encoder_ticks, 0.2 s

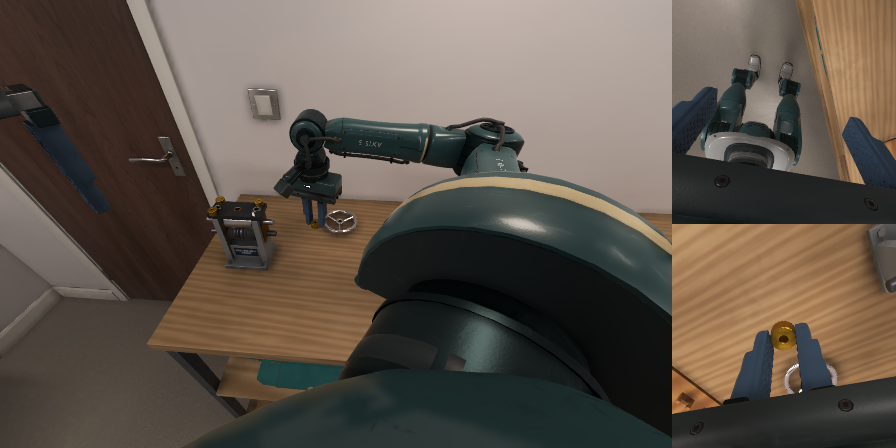R joints 48 81 -48 111 -95 93 -77, 381 -409 185, 0 0 -100, 96 27 0, 21. L joints 129 9 -90 88 -52 97 -98, 351 -32 445, 0 0 -100, 0 -100 0, 110. Torso joints 496. Base. Head -54 41. Camera 78 -69 571, 44 -61 -66, -81 -58 0
2599,2965,1506,3314,964,3109,1166,21,3513,2153,1025,3053,1458,3150,927,110,496,0,0,2048,1431,2518

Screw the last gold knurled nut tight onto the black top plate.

2709,2803,1480,3197,908,3211,1099,8,3512,2154,1025,3054,1458,3150,928,110,496,0,0,2048,1431,2518
